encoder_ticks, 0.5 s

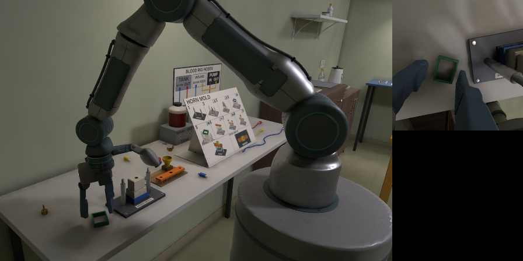R joints -40 47 106 -5 30 -122, 434 319 40, -3 -7 -100, -23 -97 8, 54. Torso joints 251. Base. Camera -284 595 542, 73 -60 -33, -62 -78 5
1594,2581,3259,1992,2394,659,54,251,0,0,2048

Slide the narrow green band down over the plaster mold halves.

1593,2597,3257,1990,2379,663,54,251,0,0,2048
